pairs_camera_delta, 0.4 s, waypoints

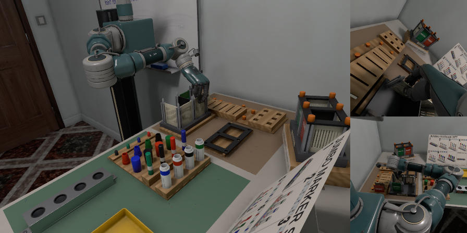R 101 -70 955, 2 91 42, 74 27 -62, 0, tips 15 40 125, 25 54 125, 6 53 124, -10 43 57, -22 41 51. Base. Camera 490, -8 -88 -46

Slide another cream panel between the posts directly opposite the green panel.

position x=+0 y=-2 z=-1 grip=+2 thumb thumb_x=+0 thumb_y=-2 thumb_z=+0 index index_x=+0 index_y=+1 index_z=+0 middle middle_x=+0 middle_y=+1 middle_z=+0 ring ring_x=+0 ring_y=+0 ring_z=+0 little little_x=+1 little_y=+0 little_z=+0
